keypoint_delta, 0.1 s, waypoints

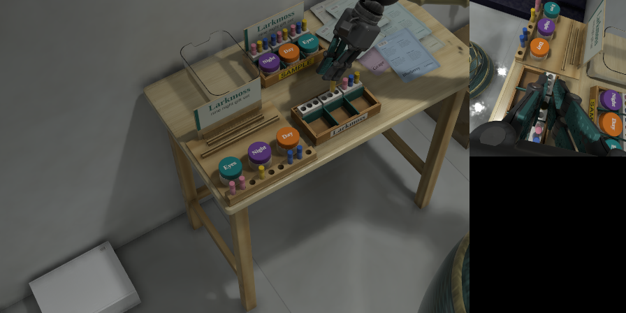R 149 1170 1070, -49 82 -30, -51 0 86, 12. Camera 1324, -5 81 58, 100 6 0

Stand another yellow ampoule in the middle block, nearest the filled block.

R508503511497500504502501497
